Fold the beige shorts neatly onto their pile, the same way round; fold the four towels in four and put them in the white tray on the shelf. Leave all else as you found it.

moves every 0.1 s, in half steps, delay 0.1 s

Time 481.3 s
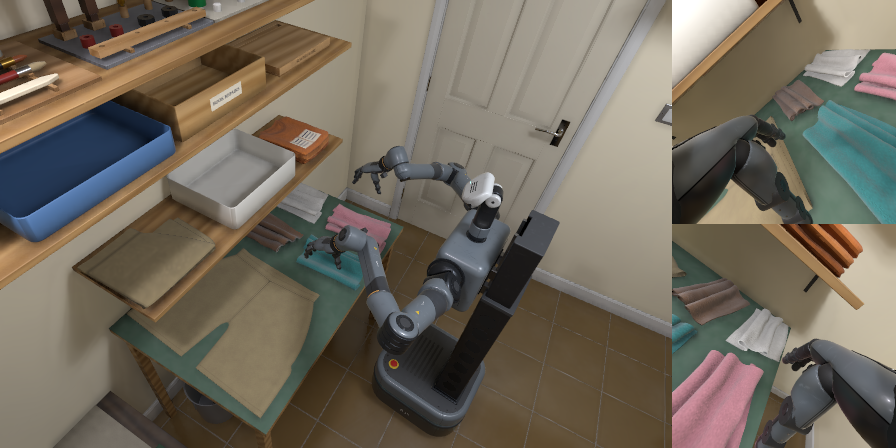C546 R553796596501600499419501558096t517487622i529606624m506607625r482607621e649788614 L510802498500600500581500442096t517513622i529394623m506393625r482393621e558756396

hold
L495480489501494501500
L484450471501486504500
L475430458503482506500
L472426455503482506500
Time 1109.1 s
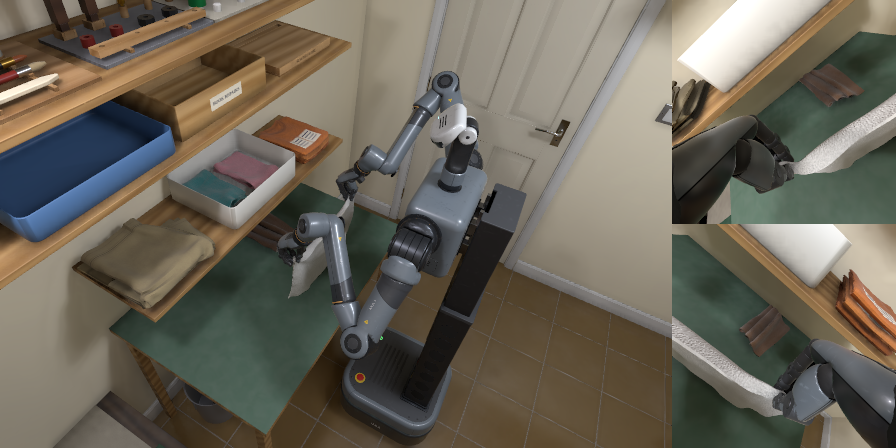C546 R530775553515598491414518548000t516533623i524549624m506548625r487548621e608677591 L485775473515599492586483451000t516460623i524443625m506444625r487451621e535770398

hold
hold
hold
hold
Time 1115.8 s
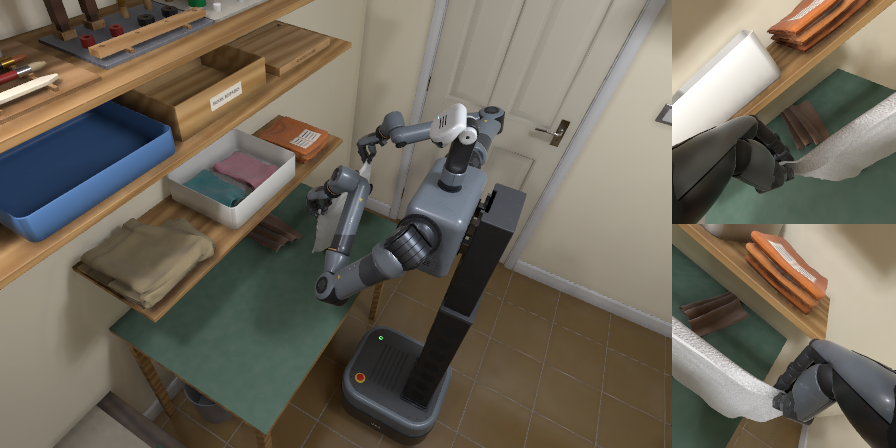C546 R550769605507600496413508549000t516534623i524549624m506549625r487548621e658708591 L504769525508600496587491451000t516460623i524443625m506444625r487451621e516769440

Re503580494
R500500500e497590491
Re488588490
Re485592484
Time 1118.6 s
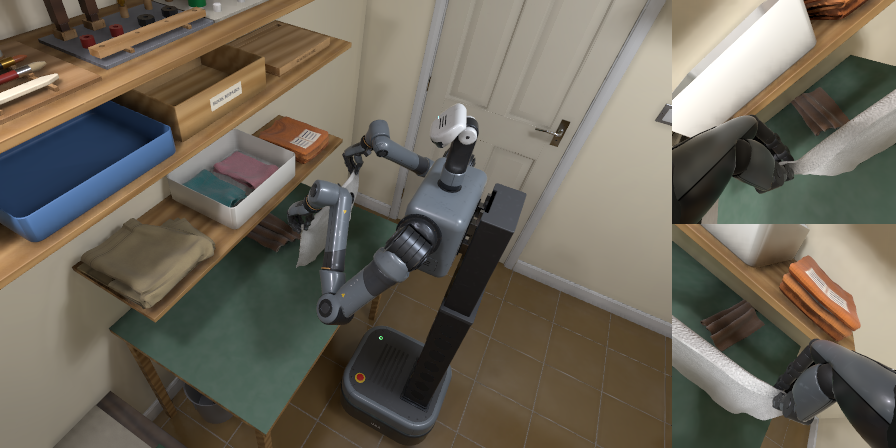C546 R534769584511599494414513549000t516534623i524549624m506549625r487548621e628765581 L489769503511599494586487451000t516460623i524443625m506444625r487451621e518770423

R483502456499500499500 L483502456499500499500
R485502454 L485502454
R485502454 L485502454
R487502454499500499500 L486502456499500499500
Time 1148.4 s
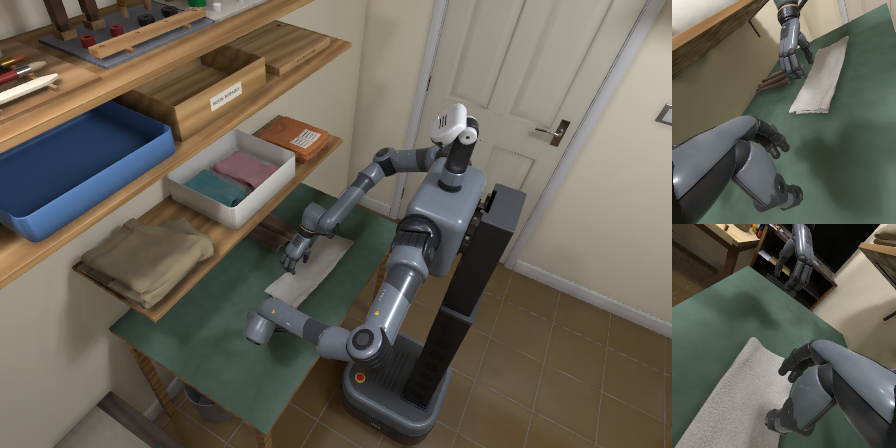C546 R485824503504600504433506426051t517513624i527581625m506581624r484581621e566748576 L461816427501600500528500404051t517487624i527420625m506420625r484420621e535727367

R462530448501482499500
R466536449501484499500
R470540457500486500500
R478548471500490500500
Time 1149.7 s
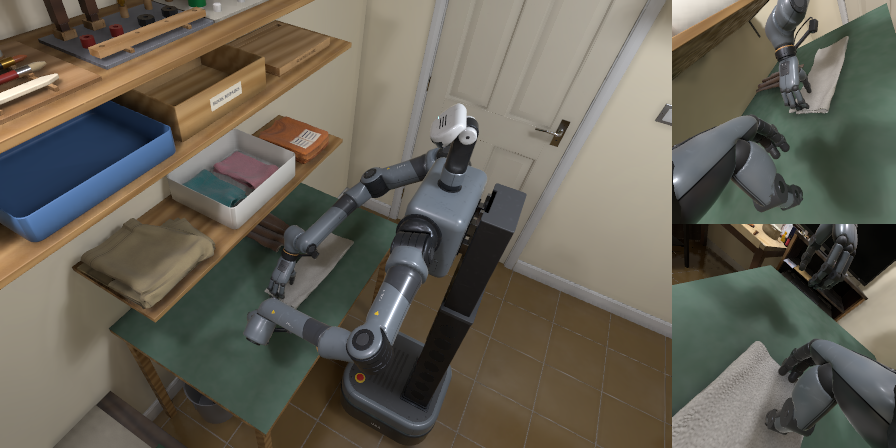C546 R475840489504600506448507415052t517513624i527581625m506581624r484581621e553751548 L461816427501600500528500404051t517487624i527420625m506420625r484420621e535727367

R501502501
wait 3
R501500499
R504502496500498500500i500500499
R509502495
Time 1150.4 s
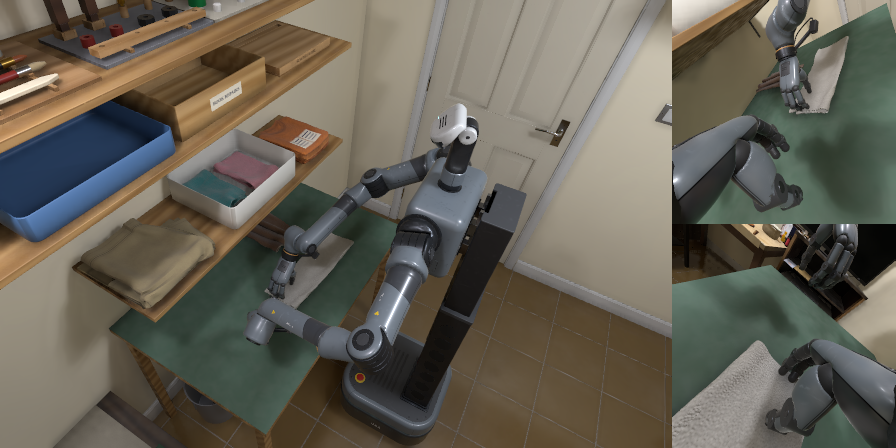C546 R475840489504600506448507415052t517513624i527581625m506581624r484581621e553751548 L461816427501600500528500404051t517487624i527420625m506420625r484420621e535727367

R510500493500496500500
R510500493500496500500
R510502493500496500500
R510502493m500501500
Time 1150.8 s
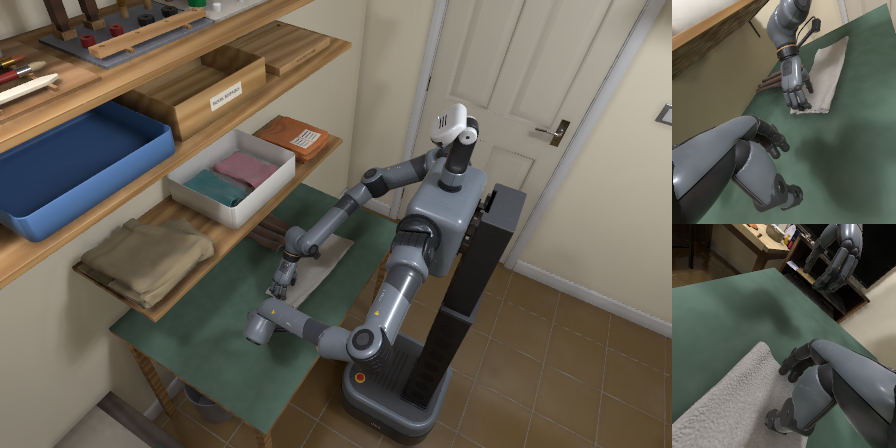C546 R477840488504600506450507414052t517513624i527581624m506581624r484581621e554752549 L461816427501600500528500404051t517487624i527420625m506420625r484420621e535727367

R509500495500496500500i500500501
R509500492
R509502492500496500500m500501501
R510502493
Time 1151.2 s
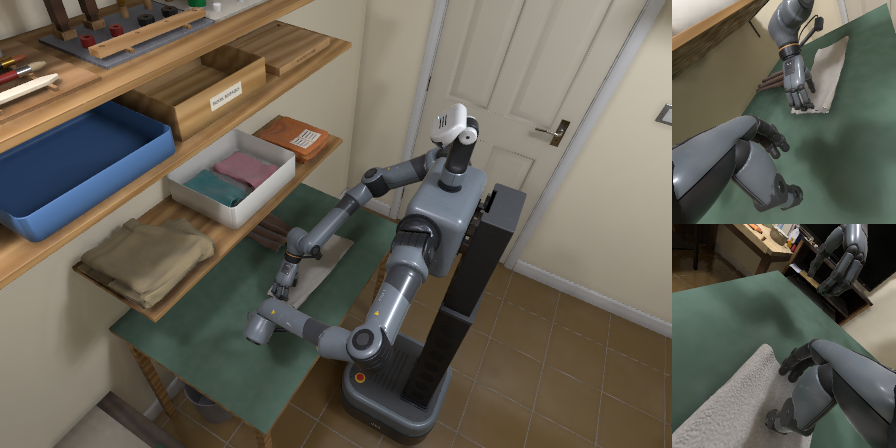C546 R479840486503600506452507413052t517513624i527581625m506581624r484581621e554752549 L461816427501600500528500404051t517487624i527420625m506420625r484420621e535727367

R510502493500496500500
R507502496
hold
hold
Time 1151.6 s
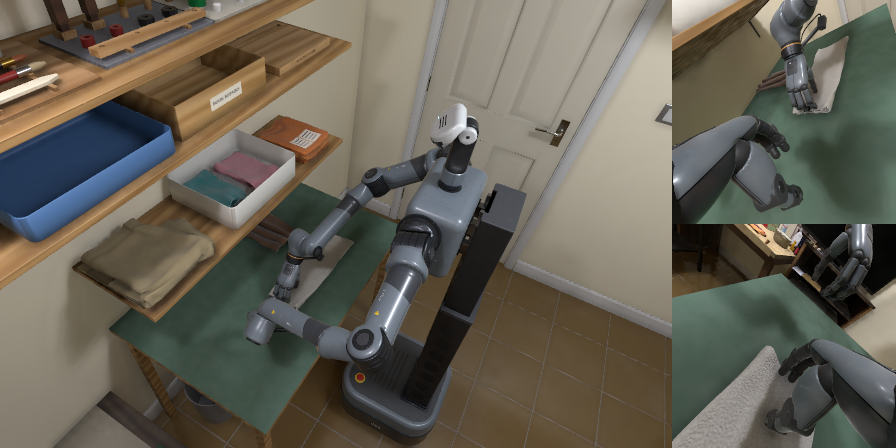C546 R480840485503600506454507412052t517513624i527581625m506581625r484581621e555752550 L461816427501600500528500404051t517487624i527420625m506420625r484420621e535727367

R497488497501502499500
R493478493
R485482490500504497500
R479494487499506499500m500500499
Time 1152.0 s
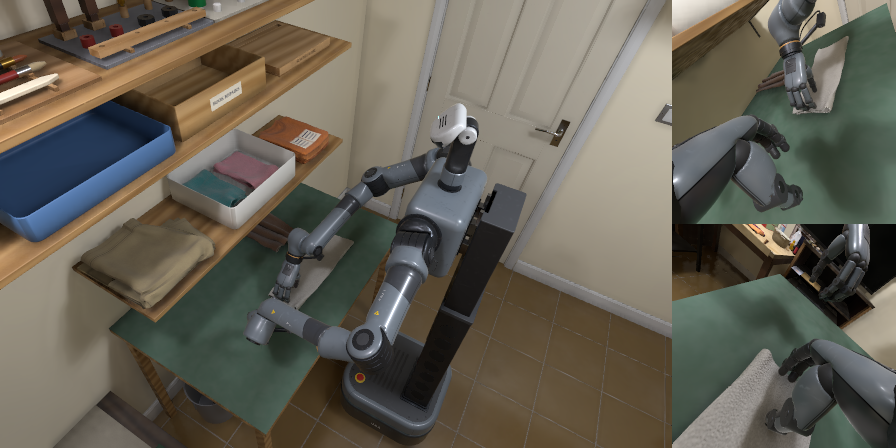C546 R480838484503600507453507412052t517513624i527581625m506582625r484581621e554751550 L461816427501600500528500404051t517487624i527420625m506420625r484420621e535727367

R476500484
R479502484501504501500
R486512485500506500500e490494469
R495520491e491492473
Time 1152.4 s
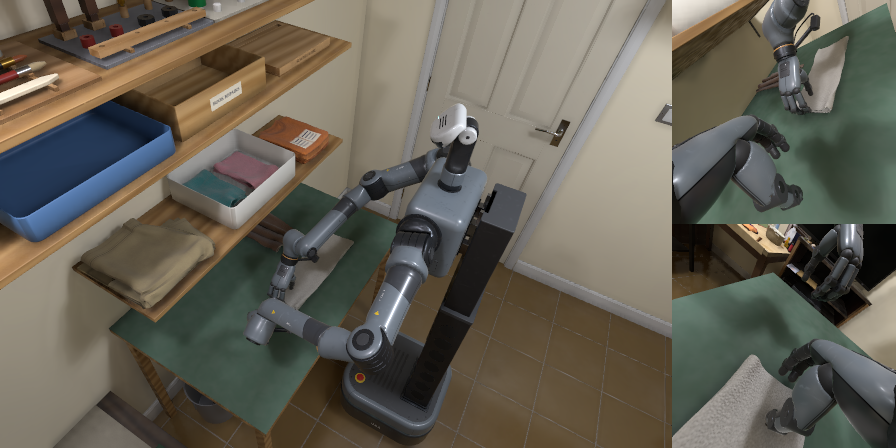C546 R475838481504600506450507414052t517513624i527581625m506582624r484581621e552751543 L461816427501600500528500404051t517487624i527420625m506420625r484420621e535727367

R497514497500502500500e495496483
Re499498496
hold
hold
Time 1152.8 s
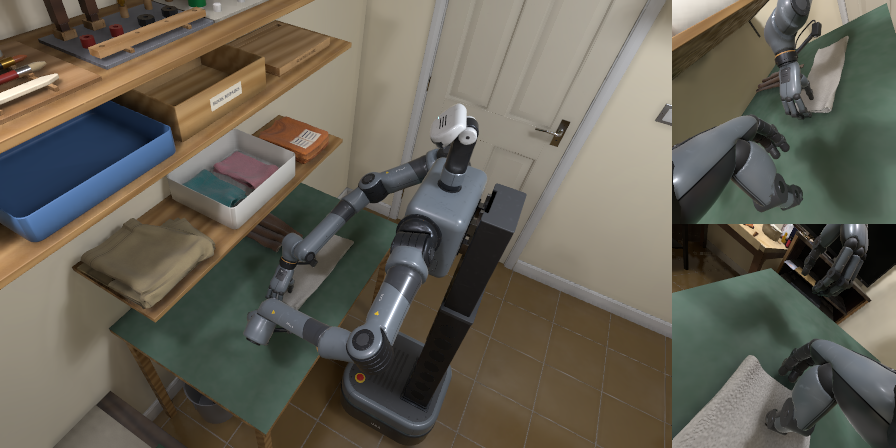C546 R474840480505600506448507415052t517513624i527581625m506582624r484581621e551750539 L461816427501600500528500404051t517487624i527420625m506420625r484420621e535727367

R500500500
R500502500
R501504499
R501506501
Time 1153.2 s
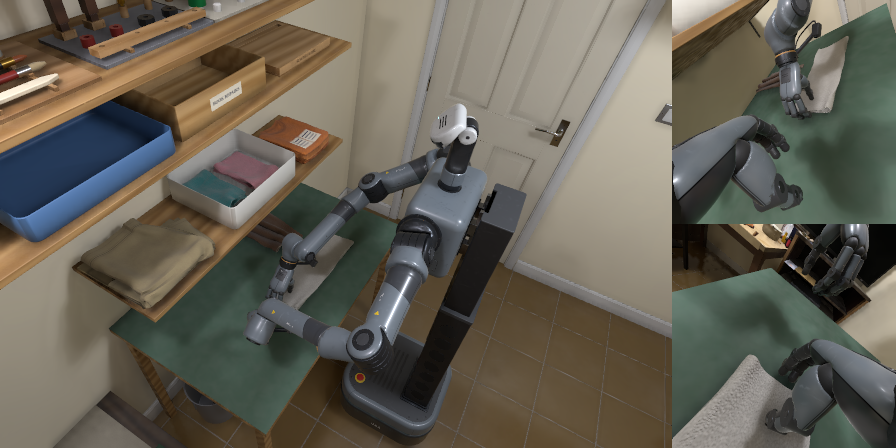C546 R474841480505600506448507415052t517513624i527581625m506582624r484581621e551750539 L461816427501600500528500404051t517487624i527420625m506420625r484420621e535727367

R501506501
R500506500
R500506500
hold
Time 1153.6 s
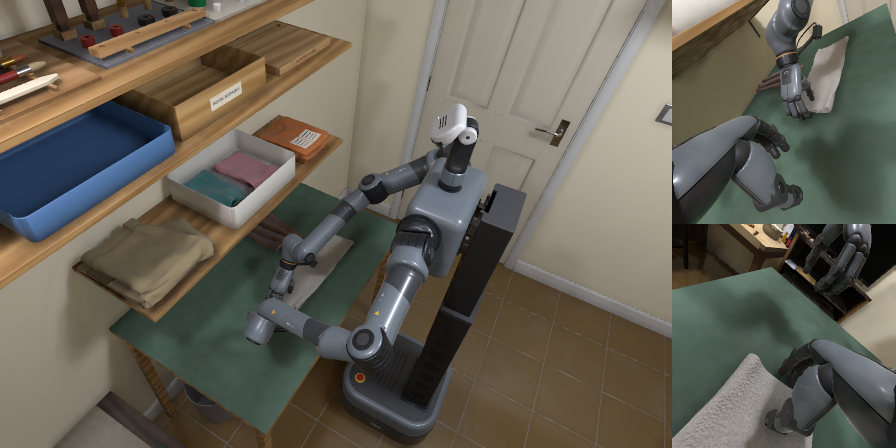C546 R474842480505600506448507415052t517512624i527580625m506582624r484581621e551750538 L461816427501600500528500404051t517487624i527420625m506420625r484420621e535727367

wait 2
Rt500505500i500495500m500495500r500495500
hold
Rr500495500
Rt500505500i499494500m500495500r500495500
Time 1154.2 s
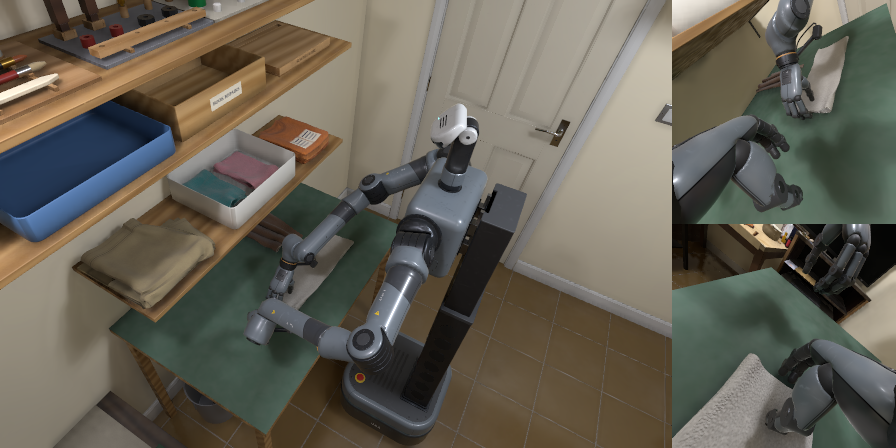C546 R474842480504600506448507415049t517513624i526579625m506578624r485577621e551751538 L461816427501600500528500404051t517487624i527420625m506420625r484420621e535727367

Rr500495500
Rt500505500i499494500m500496501r500494500
Rt500505500i499494500m500496501r501494500
Rt500506500i499493500m500495500r501494500
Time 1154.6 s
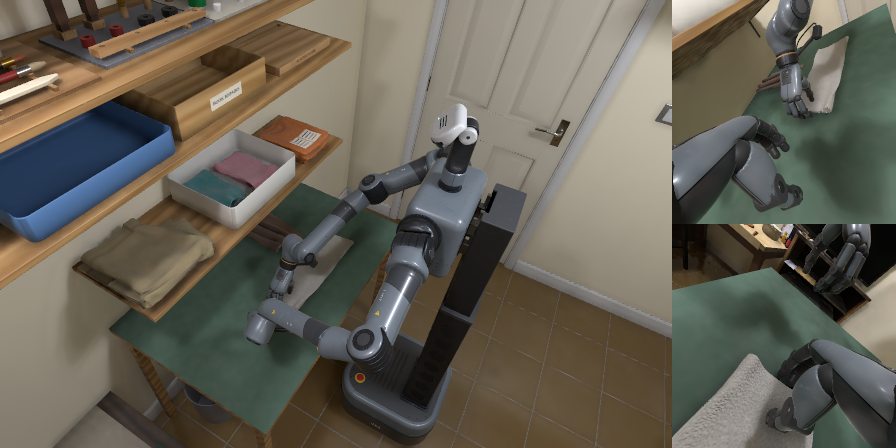C546 R474842480505600506448507415044t517514624i526576625m506573624r485572621e551751538 L461816427501600500528500404051t517487624i527420625m506420625r484420621e535727367

R501506501i499493500m500494500r501494500
Rt500507499i499492499m500494499r501494500
Rt500502500i499491499m500494500r501494500
R501504501i499492499m500494500r501494500
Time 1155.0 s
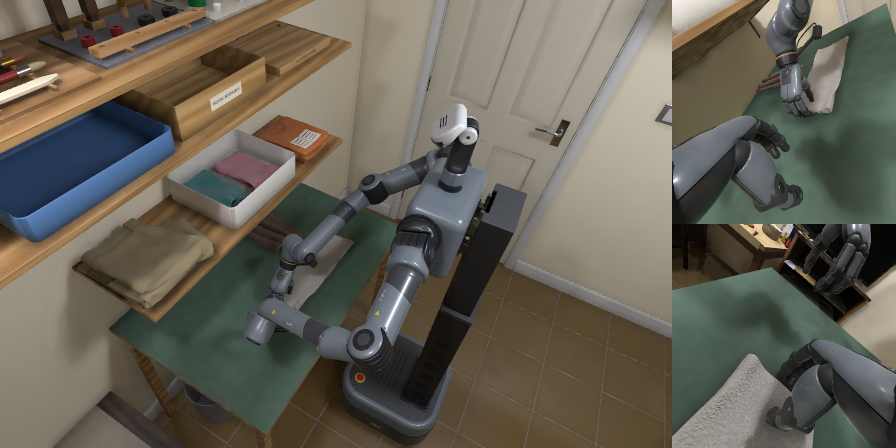C546 R474842480504600506448507415036t516516624i526571626m506567625r486564621e551751538 L461816427501600500528500404051t517487624i527420625m506420625r484420621e535727367

Ri499494500m500495500r501494499
Ri500495500m500494500r501494499
R501506501i499495500m500494500r501494500
Ri499494500m500495500
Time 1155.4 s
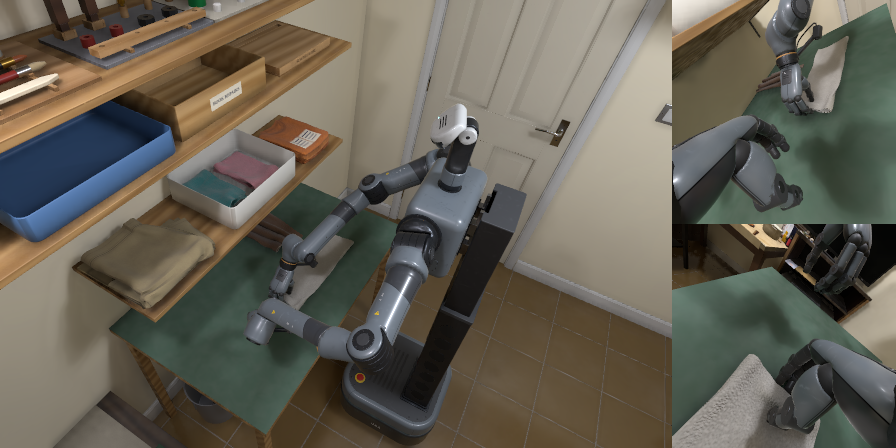C546 R474842480505600506448508415028t516516624i525562625m506561625r487557621e551750538 L461816427501600500528500404051t517487624i527420625m506420625r484420621e535727367

R501504501i499494500m500494500r500495500
Ri499493500m500494500r501494500
Ri499493499m500494499
Ri499492499m500494500
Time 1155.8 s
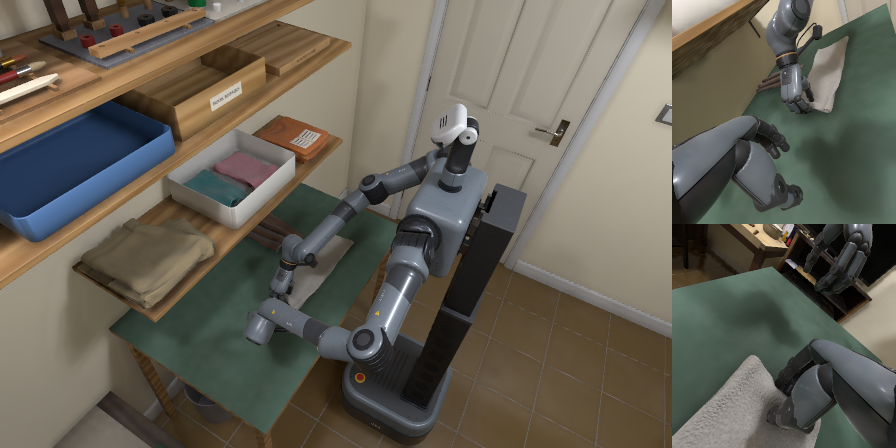C546 R474842480505600506448508415022t516517624i524556625m506554625r487551621e551751538 L461816427501600500528500404051t517487624i527420625m506420625r484420621e535727367

Rt501512499m500497499
Rt502526495i499489496m500495497
R501506501t503539489i499483492m500491495
Rt504540486i499482491m500490495
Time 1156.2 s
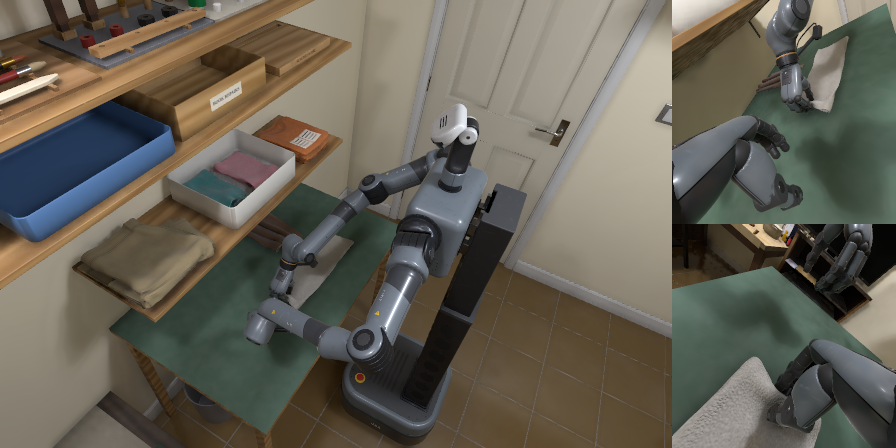C546 R474842480505600507448508415011t517520624i524548624m506548624r487548621e551750538 L461816427501600500528500404051t517487624i527420625m506420625r484420621e535727367

hold
R499504496t504534486i499484491m500492496
Rt504534486
R499504496499500501500t504535486
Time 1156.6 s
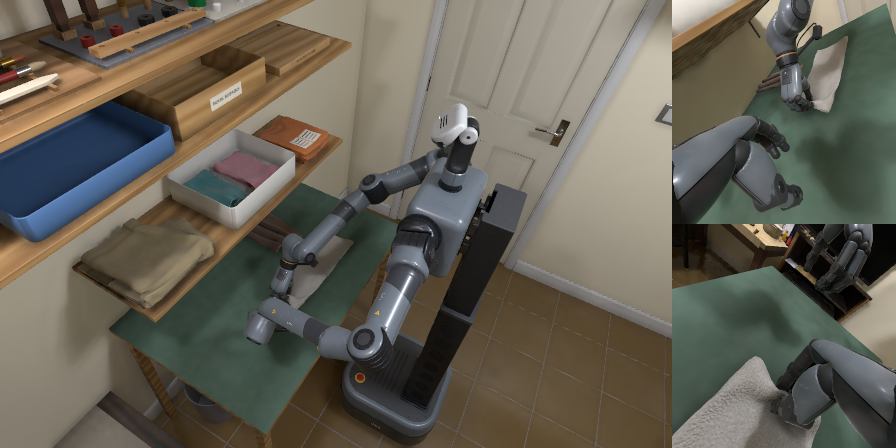C546 R475842481505600507448508415001t516528623i523545623m506545623r487548621e551751538 L462816427501600500528500404051t517487624i527420625m506420625r484420621e535727367

Ri499484492
hold
hold
Rt505536486
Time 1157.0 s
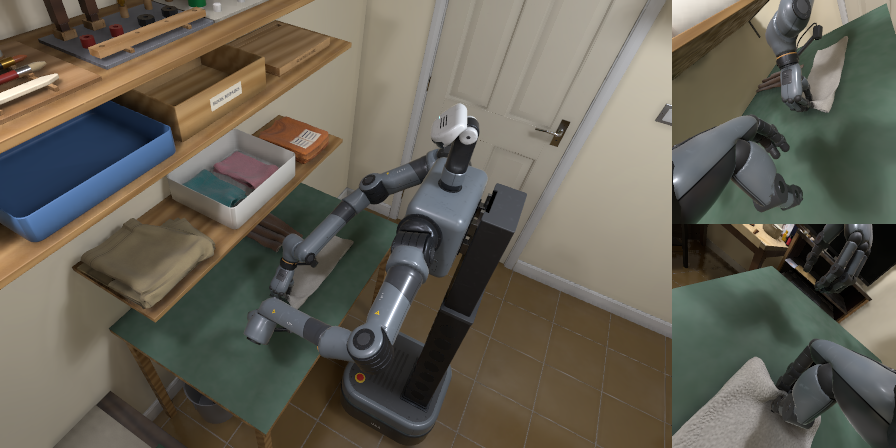C546 R475842480504600506448508415000t516528623i523544623m506545623r487548621e551751538 L462816427501600500528500404051t517487624i527420625m506420625r484420621e535727367

hold
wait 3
R500484503497500503500
R504466507494500505500
R508458514491500505500t505535485
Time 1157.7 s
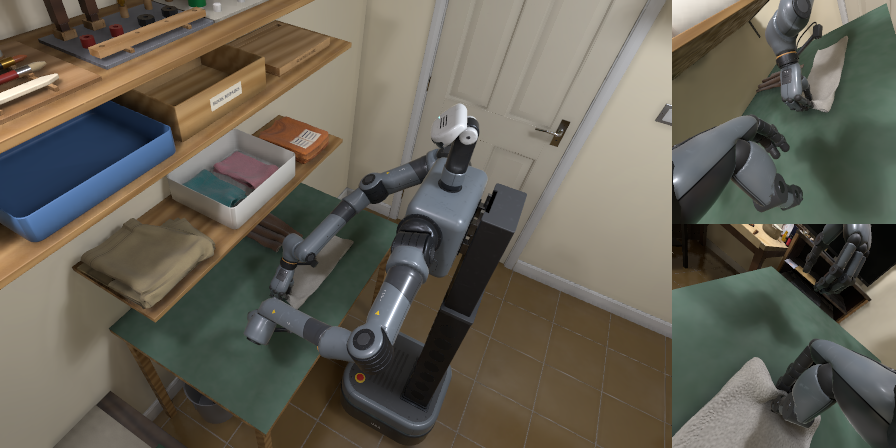C546 R475841480504600506448507415000t516529623i523545623m506546624r487548621e551750540 L461816427501600500528500404051t517487624i527420625m506420625r484420621e535727367

R511458517491498505500
R513458523493498504500
R516462523493498504500
R517464527493500504500
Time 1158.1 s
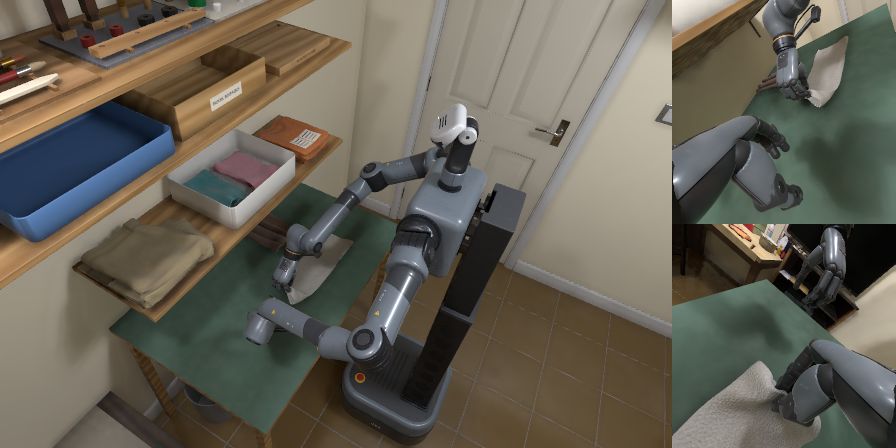C546 R477832484500600501449500414000t516530623i523545623m506546624r487548621e553748554 L461816427501600500528500404051t517487624i527420625m506420625r484420621e535727367

R517466527491498503500
R519466529491498503500e517484550
R519468529493498504500
R520470530493498504500
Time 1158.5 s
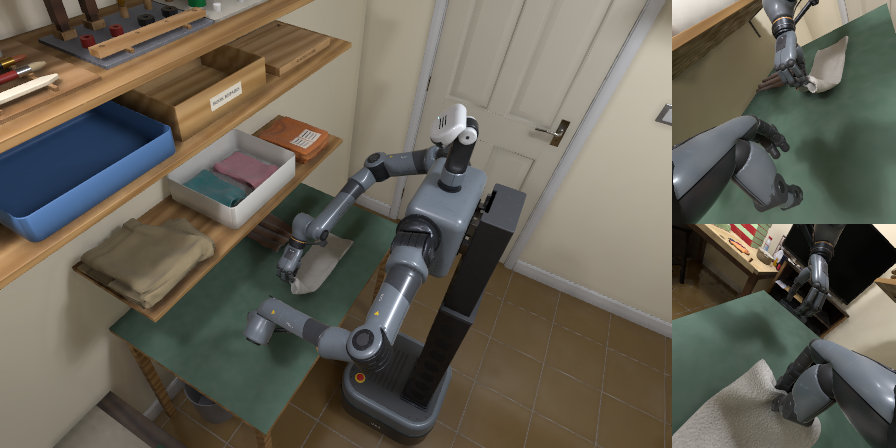C546 R480824490497600495449494414000t516530623i523545623m506546624r487548621e557745566 L461816427501600500528500404051t517487624i527420625m506420625r484420621e535727367

R520472530493498504500
R520472533493498504500
R520474530493498501500
R513484520496498501500
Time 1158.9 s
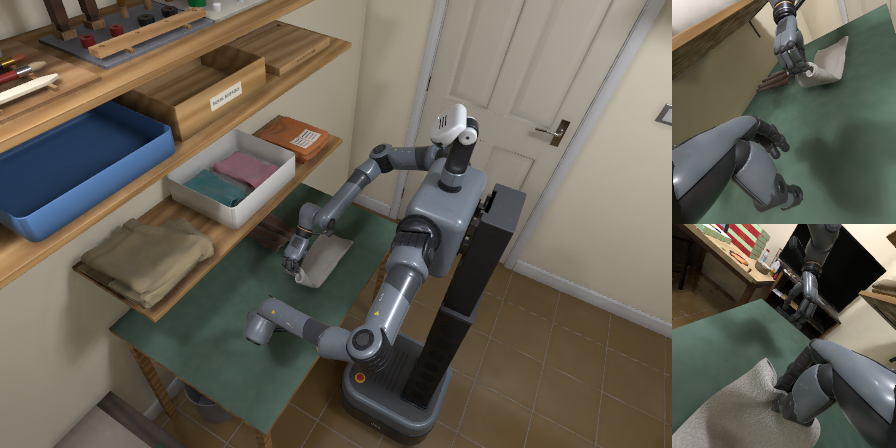C546 R484818496493599490451488414000t516530623i523546623m506546624r487548621e563743576 L461816427501600500528500404051t517487624i527420625m506420625r484420621e535727367

hold
hold
hold
hold
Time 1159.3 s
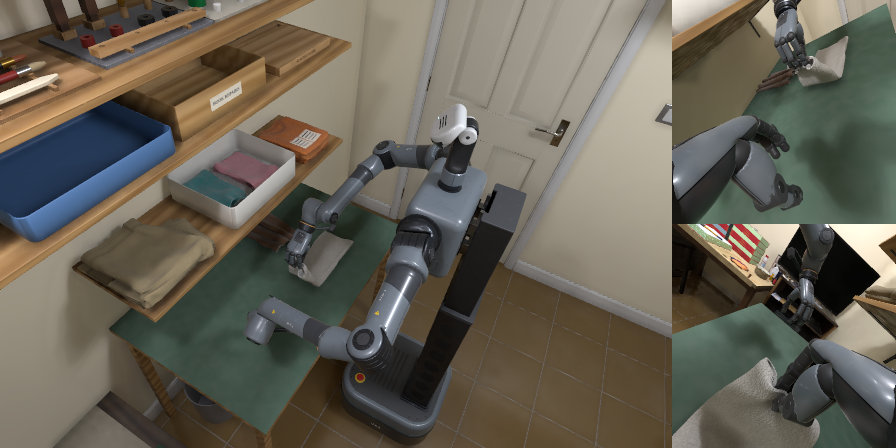C546 R486816499493599488452486414000t516530623i523546623m506546624r487548621e565742579 L461816427501600500528500404051t517487624i527420625m506420625r484420621e535727367

hold
hold
hold
R509488516496502501500
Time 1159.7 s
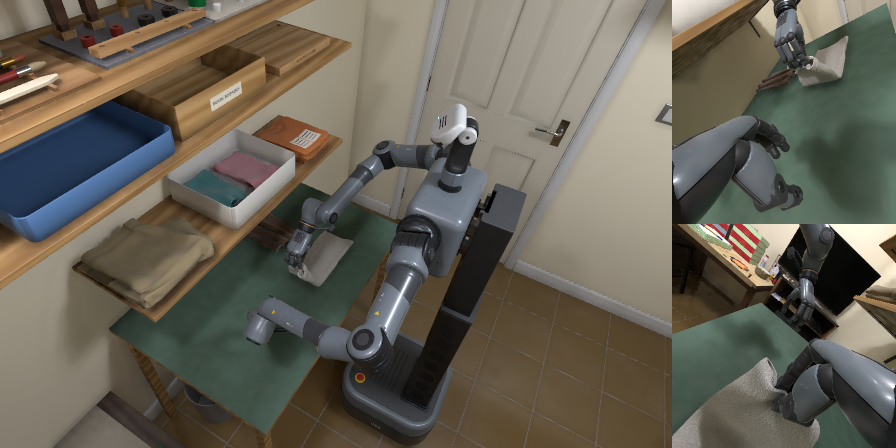C546 R486816499493599488452486414000t516530623i523546623m506546624r487548621e565742579 L461816427501600500528500404051t517487624i527420625m506420625r484420621e535727367

R520476530491502503500
R526474539489500505500
R527478541490500507500
R526486539491500505500
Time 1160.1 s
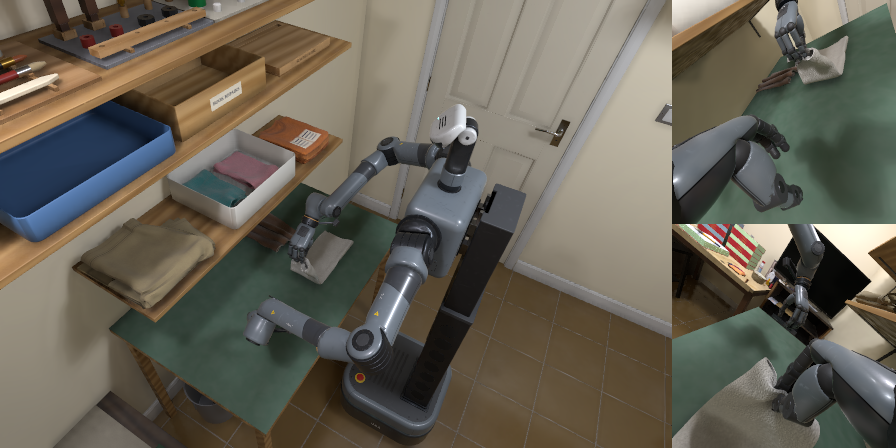C546 R489812504490598483451480415000t516530623i523546623m506546624r487548621e571740585 L461816427501600500528500404051t517487624i527420625m506420625r484420621e535727367

R524492538490500504500
R526498539489500505500
R528500542489500505500
R528502545489500505500e547502521
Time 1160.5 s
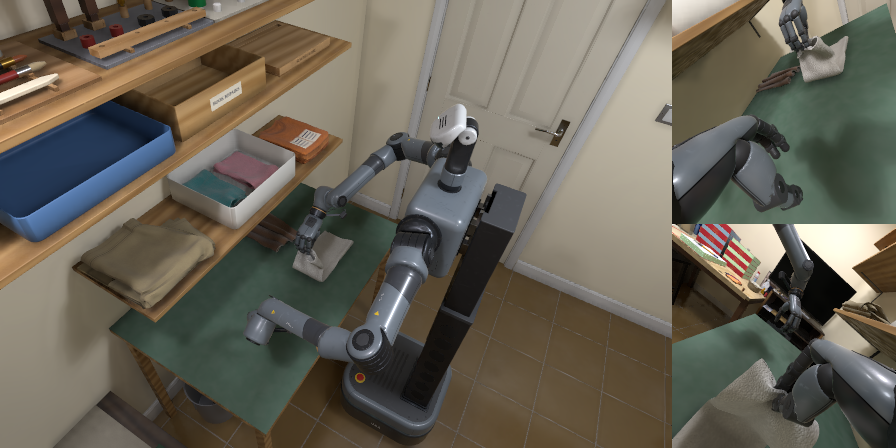C546 R494809512486596476452472417000t516530623i523546623m506546624r487548621e580740591 L461816427501600500528500404051t517487624i527420625m506420625r484420621e535727367

R528500545489498505500
R527500543490498504500
R527502541491500505500
R526506539491500505500
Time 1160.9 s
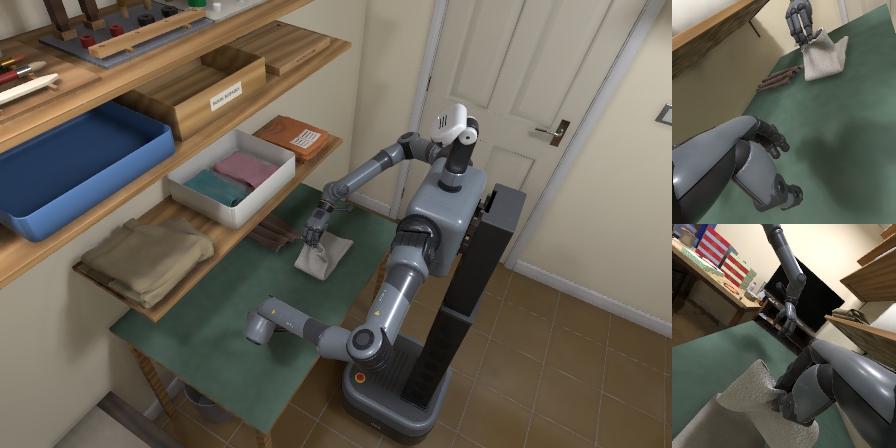C546 R500809521482593468454463419000t516531623i523546623m506547624r487548621e591741595 L461816427501600500528500404051t517487624i527420625m506420625r484420621e535727367

R527512541490500504500
R525518542490500504500
R526524539493500504500
R524526538493500504500
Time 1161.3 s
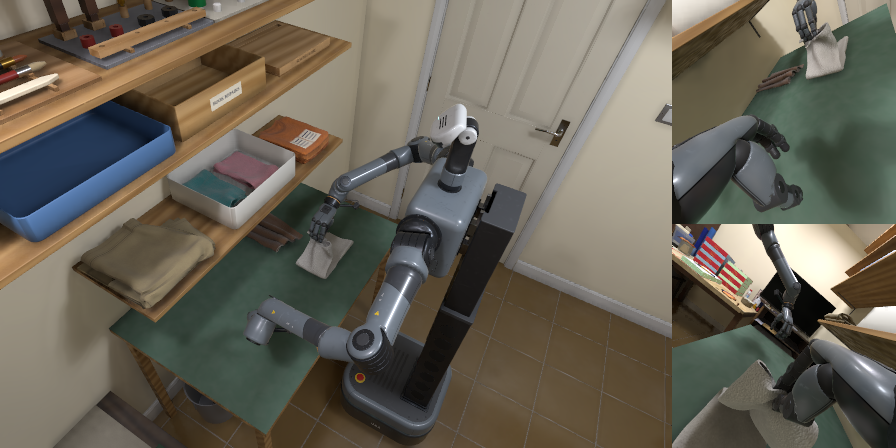C546 R505811530478590462455456422000t516531623i523546623m506547624r487548621e602746596 L461816427501600500528500404051t517487624i527420625m506420625r484420621e535727367

R524526538491500503500
R523528536493498504500e523518492
R523528533494498503500e517514492
R520528533494500503500e516514491
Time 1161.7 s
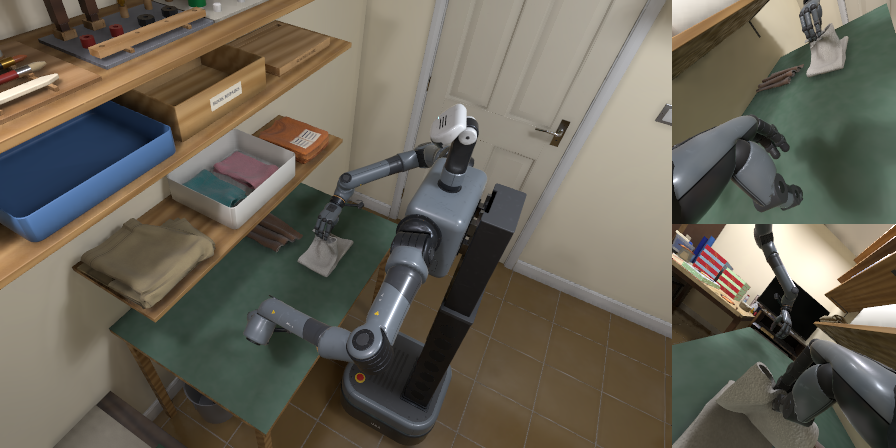C546 R511817538475587457457450425000t516531623i523546623m506547624r487548621e609751594 L461816427501600500528500404051t517487624i527420625m506420625r484420621e535727367

R522532532
R520534530496500501500
R519534529496500501500
R517536527
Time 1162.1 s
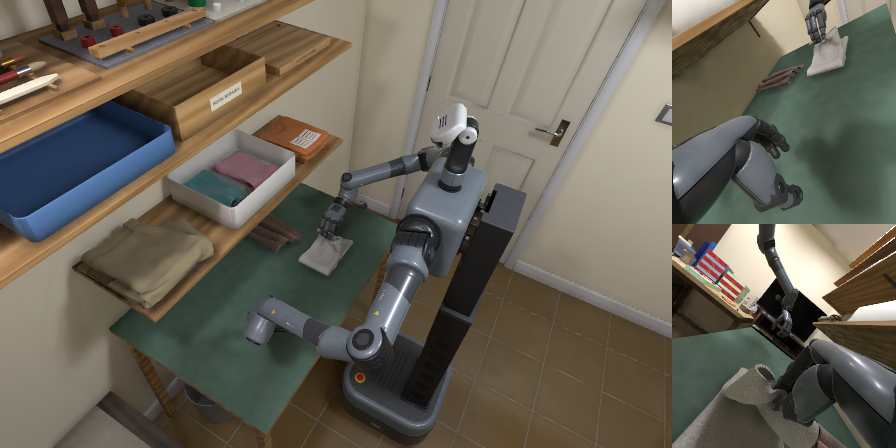C546 R515824544474585454458447427000t516531623i523546623m506547624r487548621e612754592 L461816427501600500528500404051t517487624i527420625m506420625r484420621e535727367

R516536526
R516538526
R515538522
R509524513
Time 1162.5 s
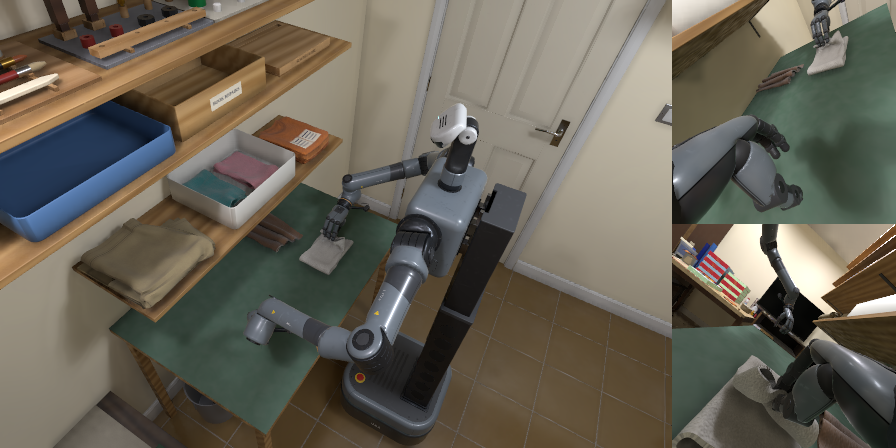C546 R518831550473584453458446427000t516531623i523546623m506547624r487548621e613758589 L461816427501600500528500404051t517487624i527420625m506420625r484420621e535727367

hold
hold
R500500500
hold
R501506504510500496500
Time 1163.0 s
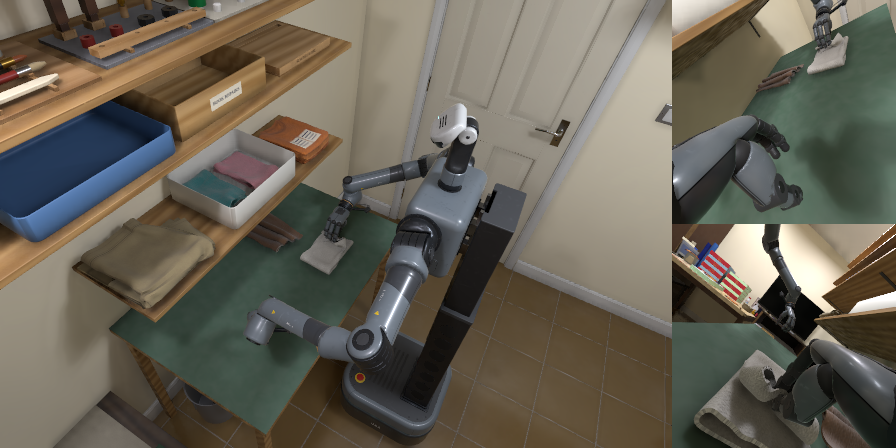C546 R520834552473584453458446427000t516531623i523546623m506547624r487548621e613759588 L461816427501600500528500404051t517487624i527420625m506420625r484420621e535727367

R503510506519500491500
R503510509522500488500e492472521
R503510509520500489500e489472521
R503508506513500493500
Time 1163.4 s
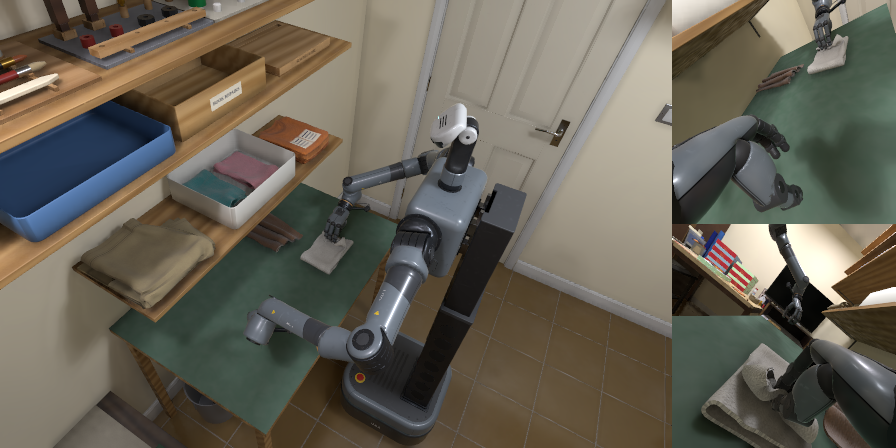C546 R520836553478590462455456422000t516531623i523546623m506547624r487548621e612756591 L461816427501600500528500404051t517487624i527420625m506420625r484420621e535727367

hold
hold
hold
R501500504506500497500t505532487i499485492m500492495r500501500
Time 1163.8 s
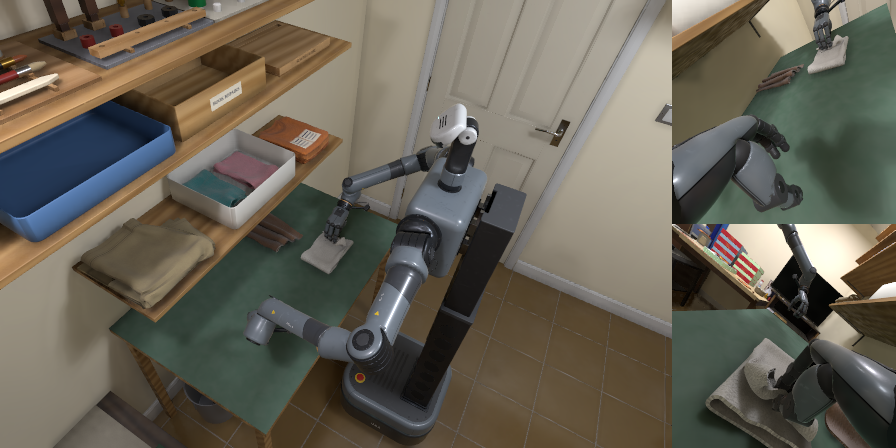C546 R520837554481593467454462420000t516531623i523546623m506547624r487548621e611753592 L461816427501600500528500404051t517487624i527420625m506420625r484420621e535727367

R503500506509500495500t503519494i500498498m500504499r499508501
R503500506510500493500t501499499i502517501m500521502r498518501
R503500503510500493500t501489500i502523501m500522500r498521501
R501500504510500493500t501485501i502521500m500519500r499514499
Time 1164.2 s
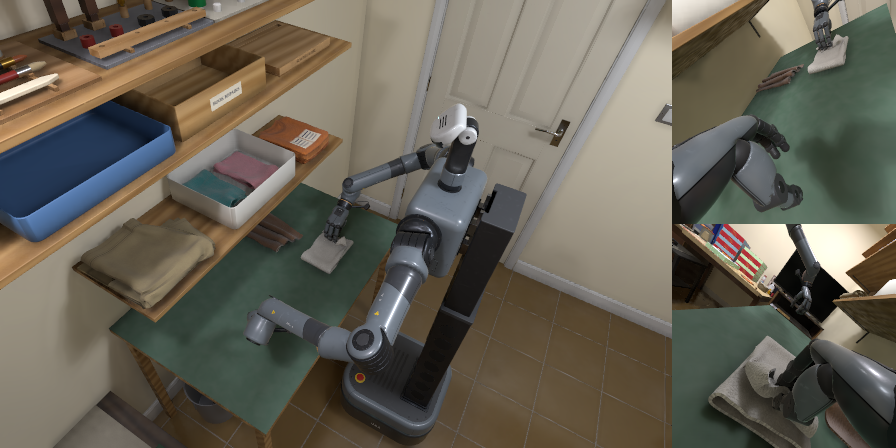C546 R521837555484595472453468418002t516534623i524551624m506554624r487555622e611751594 L461816427501600500528500404051t517487624i527420625m506420625r484420621e535727367

R501500504509500495500i502516500m500513499r499508499
R501498504510500496500t500495501i501507500m500505500r499505499
R503498503511500495500i500502500
R504498504510500493500t500501500m500499500
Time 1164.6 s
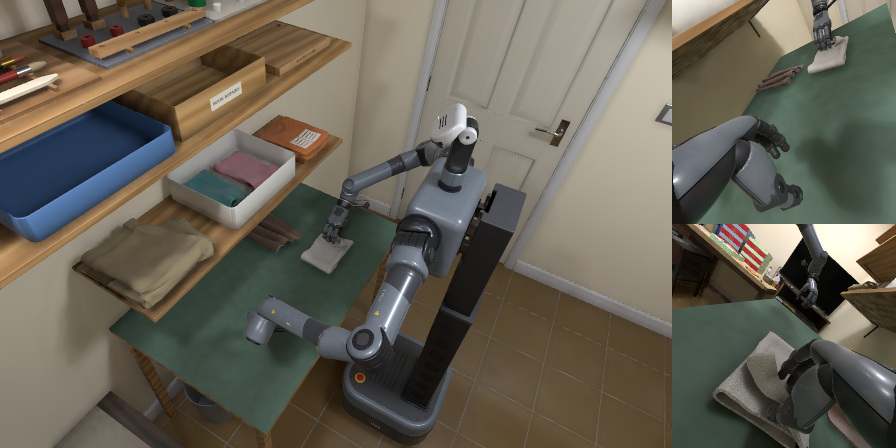C546 R522838556488597479452476416038t517520624i526574624m506574625r485571621e610748595 L461816427501600500528500404051t517487624i527420625m506420625r484420621e535727367

R503498503509500495500
R500498503
hold
hold
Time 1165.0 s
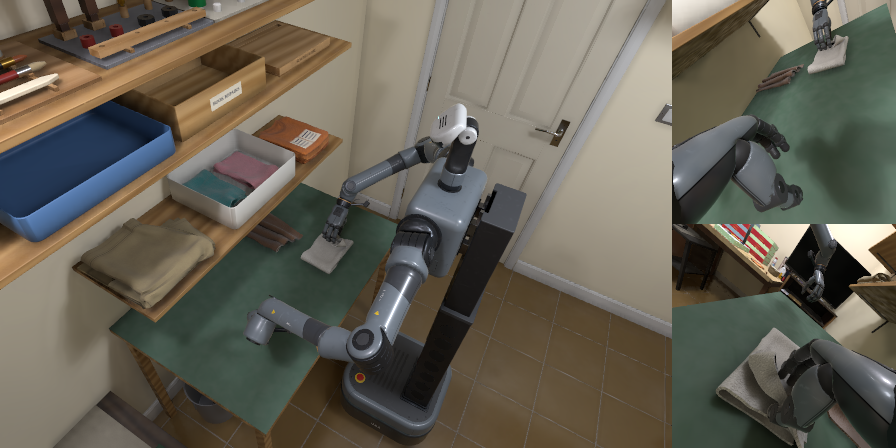C546 R522837557491598485451483414037t517520624i526573624m506574625r485573621e609746597 L461816427501600500528500404051t517487624i527420625m506420625r484420621e535727367

hold
R509502513506500497500
R517504527510500493500
R520502533512500492500
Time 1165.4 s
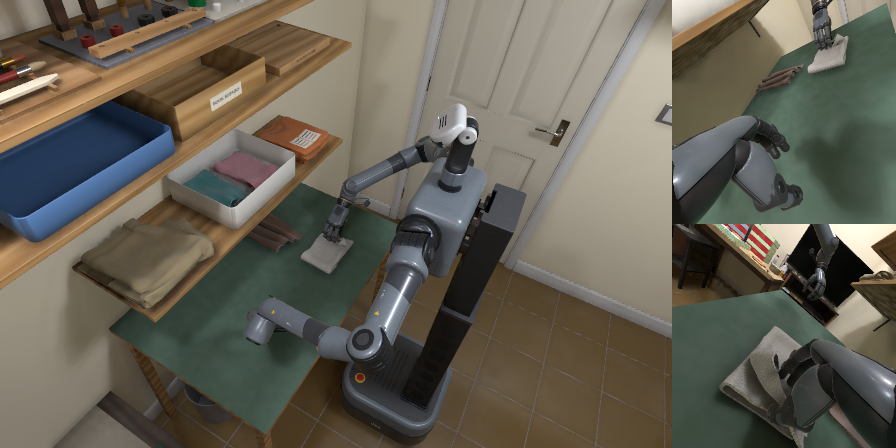C546 R523838559493599488451486414037t517520624i526573624m506574625r485573621e609745597 L461816427501600500528500404051t517487624i527420625m506420625r484420621e535727367

R520502533510500493500e501478510
R520502536509500495500
R520500536
R520498536503500497500m500499500
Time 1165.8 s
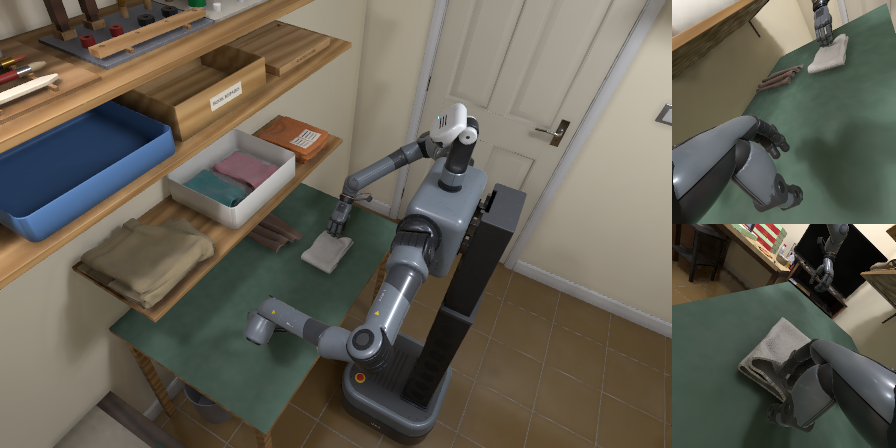C546 R528838567497600494451494413036t517520624i526573624m506574625r485573621e610741599 L461816427501600500528500404051t517487624i527420625m506420625r484420621e535727367

R520496533
R517490527504502499500
R513480523504504499500
R509470519504504499500
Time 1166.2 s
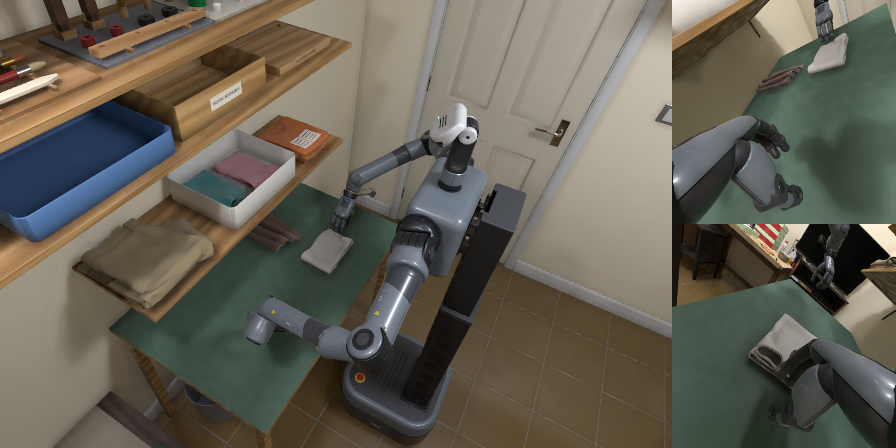C546 R532836574498600497450496414036t517520624i526573624m506573625r485573621e614738600 L461816427501600500528500404051t517487624i527420625m506420625r484420621e535727367

R509464516503506497500
R514464515503512497500
R516466515503516497500
R522468512501516499500
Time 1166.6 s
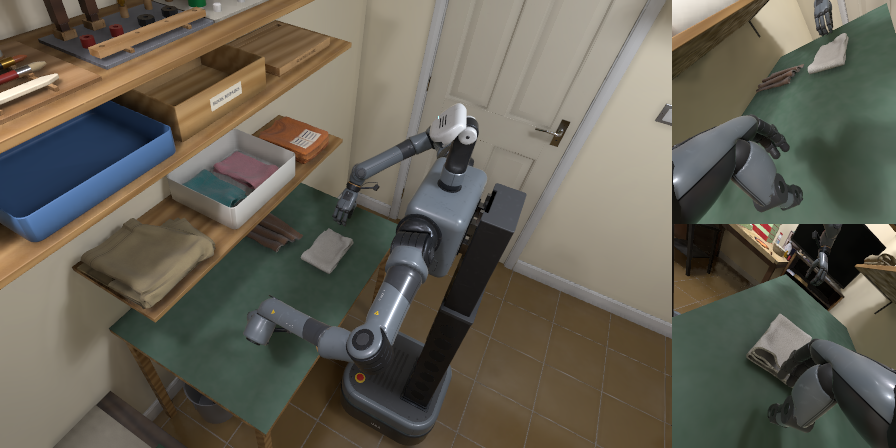C546 R534829577500600499444499417036t517520624i526573624m506573625r485573621e618732602 L461816427501600500528500404051t517487624i527420625m506420625r484420621e535727367

R521470511501516499500
R514482506
R504494502
hold
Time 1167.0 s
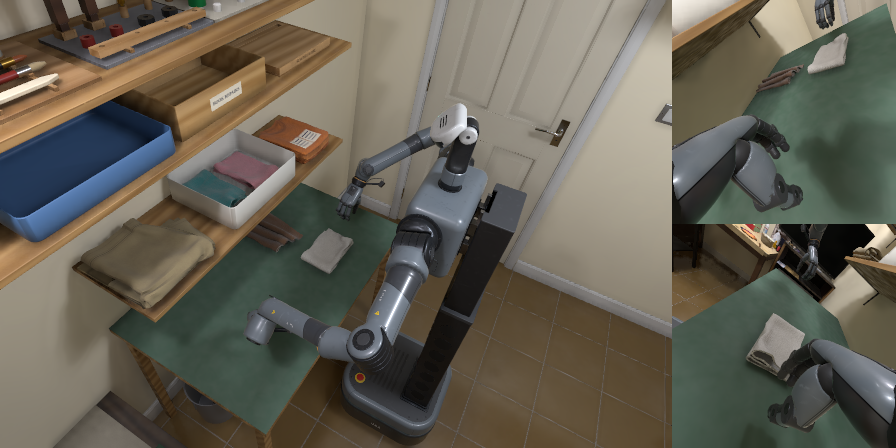C546 R538824579500600500437501423036t517520624i526573624m506573625r485573621e624725603 L461816427501600500528500404051t517487624i527420625m506420625r484420621e535727367

hold
R508498512500506500500 L516500532499506501500t500503500i500497500m500497500r500497500
R516496523500512500500 L532500566499514501500t500505500i500495500m500495500r499494500
R520496528500512500500 L537500580499516501500
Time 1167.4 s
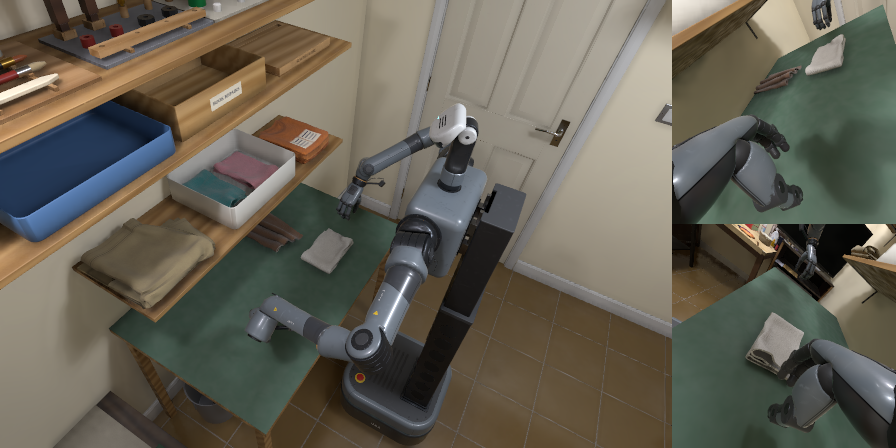C546 R539824581501600501435501424036t517520624i526573624m506573625r485573621e624725603 L463817431500600499525499403053t517488624i527419625m506418625r484419621e534727368

R519498529499512501500 L537500580497516500500
R516498526499512501500 L538502579497516500500
R516498526500514500500e511478500 L538502579500516500500t500501500
R516498523500514500500e508480500 L536502579500516500500
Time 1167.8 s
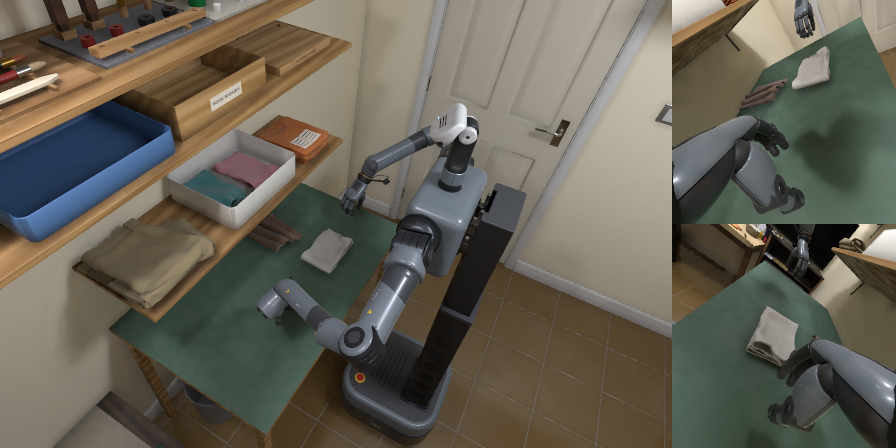C546 R543823587500600500428500431036t517520624i526573624m506573625r485573621e628722603 L471817449500600497513497401060t517491624i527415625m506415625r484414621e530730370

R516496523500512500500 L536502579499516501500
R516498520500510500500 L537502578499516501500
R515500522500510500500 L538502579500516500500
R515500522500510500500 L537502580500514500500
